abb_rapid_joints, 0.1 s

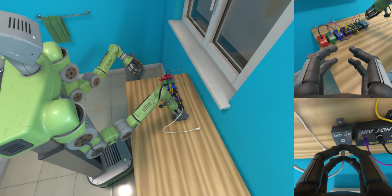R joints -11 -1 56 60 15 -107 -24, 646 -175 99, 49 -24 -83, 44 90 0, 0, tips 18 -4 145, 18 5 146, -18 8 145, -18 -8 145. L joints 34 -16 84 40 98 -120 58, 563 272 174, 51 -66 -54, -79 -61 0, 28, tips 18 22 147, 18 -21 146, -18 -22 146, -18 22 146. Torso joints 604. Base. Camera 232 -520 924, 26 54 -80, 88 -47 -3
T_ROB_R: MoveAbsJ [-10.7,-0.5,56.4,60.4,14.9,-107.3,-23.6], vmax, fine, tool0;
T_ROB_R: g_MoveTo 0.0;
T_ROB_R: Set_thumb [18.4,-4.2,145.2];
T_ROB_R: Set_index [18.4,4.8,145.5];
T_ROB_R: Set_middle [-18.4,7.9,144.7];
T_ROB_R: Set_ring [-18.4,-8.3,144.9];
T_ROB_L: MoveAbsJ [34.3,-15.7,84.3,39.7,98.2,-119.6,57.9], vmax, fine, tool0;
T_ROB_L: g_MoveTo 27.6;
T_ROB_L: Set_thumb [18.5,22.1,146.6];
T_ROB_L: Set_index [18.4,-21.5,146.4];
T_ROB_L: Set_middle [-18.4,-22.0,146.5];
T_ROB_L: Set_ring [-18.4,22.1,146.5];
Set_torso [604.3];
Set_base [0.0,0.0,0.0];

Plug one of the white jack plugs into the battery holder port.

T_ROB_R: MoveAbsJ [-10.5,-0.6,55.5,60.0,14.9,-105.9,-23.7], vmax, fine, tool0;
T_ROB_R: Set_thumb [18.4,24.2,125.8];
T_ROB_R: Set_index [18.4,-36.0,112.8];
T_ROB_R: Set_middle [-18.4,-29.5,117.1];
T_ROB_R: Set_ring [-18.4,30.5,116.0];
T_ROB_L: g_MoveTo 27.8;
T_ROB_L: Set_index [18.4,-22.0,146.2];
T_ROB_L: Set_middle [-18.4,-22.5,146.6];
T_ROB_L: Set_ring [-18.4,22.4,146.7];
